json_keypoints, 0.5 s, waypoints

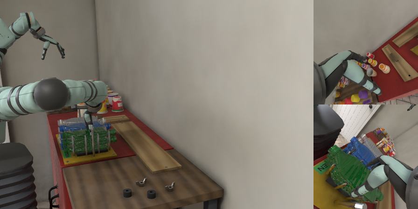R 384 -219 91, 0 0 -100, 20 98 0, 57, tips 13 -8 104, 13 86 105, 6 37 59. L 398 249 341, 0 0 -100, -100 0 0, 81, tips 13 10 103, 18 -89 104, 3 -90 105. Base. Camera -54 -1397 506, 52 82 -25, 84 -54 -2
{"right": {"points": [384.4, -219.0, 211.1, 376.6, -256.8, 91.2, 391.9, -181.7, 91.0], "thumb": [12.8, -8.0, 103.8], "index": [12.6, 85.7, 104.9], "middle": [5.6, 36.9, 58.6]}, "left": {"points": [398.3, 249.1, 461.0, 347.8, 248.9, 341.1, 448.4, 248.9, 340.9], "thumb": [12.7, 10.3, 103.3], "index": [17.8, -89.0, 104.3], "middle": [3.4, -89.5, 105.3]}, "base": [0.0, 0.0, 0.000]}

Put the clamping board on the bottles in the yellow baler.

{"right": {"points": [383.5, -220.7, 223.1, 376.6, -256.8, 103.2, 390.7, -185.4, 102.9], "thumb": [12.6, -6.8, 104.4], "index": [12.6, 84.6, 104.9], "middle": [5.6, 36.6, 61.9]}, "left": {"points": [421.7, 231.4, 439.6, 371.2, 231.1, 319.7, 471.8, 231.2, 319.5]}, "base": [0.1, 0.5, 0.000]}
